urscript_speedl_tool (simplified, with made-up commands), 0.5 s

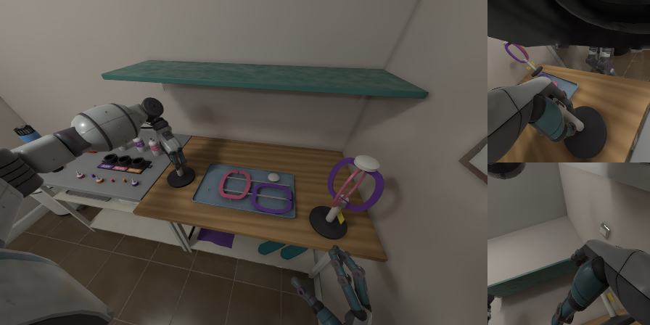R 180 472 127, -47 -8 88, 52 -83 20, 119, tips 21 -14 152, 30 130 154, 6 130 154. L -312 507 568, 1 100 0, -77 1 63, 14, tips 21 -39 153, 34 -75 155, 8 -73 154. Base. Head 24 41. Camera 597, 0 66 75, 100 0 0

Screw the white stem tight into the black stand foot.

right: speedl(in_tool([0.000, 0.000, 0.000, 0.00, 0.00, 0.00]), a=5)
right: rq_move(0)
right: set_thumb([0.000, 0.000, 0.000])
right: set_index([0.000, 0.000, 0.000])
right: set_middle([0.000, 0.000, 0.000])
left: speedl(in_tool([-0.001, -0.001, -0.002, 0.00, -0.01, 0.38]), a=5)
left: rq_move(254)
left: set_thumb([0.000, 0.000, 0.000])
left: set_index([0.000, 0.000, 0.000])
left: set_middle([0.001, -0.004, 0.001])
set_base([0.000, 0.000, 0.000])
set_head([0.00, 0.00])
